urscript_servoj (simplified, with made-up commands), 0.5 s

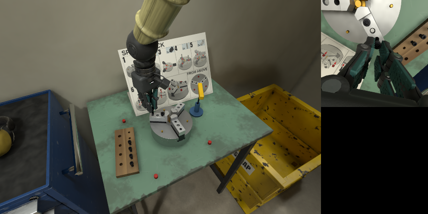R joints 143 1 12 109 -14 -34 12, 703 -126 151, 1 0 -100, -16 99 0, 12. Torso joints 654. Camera 297 52 582, 61 -34 -71, -52 -85 -4
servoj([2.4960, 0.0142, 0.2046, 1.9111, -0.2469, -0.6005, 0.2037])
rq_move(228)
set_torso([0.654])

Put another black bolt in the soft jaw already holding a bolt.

servoj([2.4797, 0.0045, 0.1983, 1.9177, -0.2501, -0.5660, 0.2084])
rq_move(255)
